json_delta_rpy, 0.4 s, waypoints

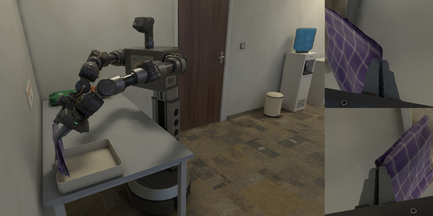R 775 34 1029, 72 -11 -68, -61 36 -71, 3. L 846 193 1028, 54 -51 -67, 69 -19 70, 3. Base. Camera 1192 1047 1454, -72 -60 -36, -63 78 -2

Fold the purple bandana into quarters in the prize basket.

{"right": {"position": {"x": 6.0, "y": -3.1, "z": -20.6}, "rotation": {"roll": -0.1, "pitch": 0.5, "yaw": 0.2}, "grip": 0.05}, "left": {"position": {"x": 4.9, "y": -3.6, "z": -20.3}, "rotation": {"roll": 0.0, "pitch": 0.2, "yaw": -0.2}, "grip": 0.05}}
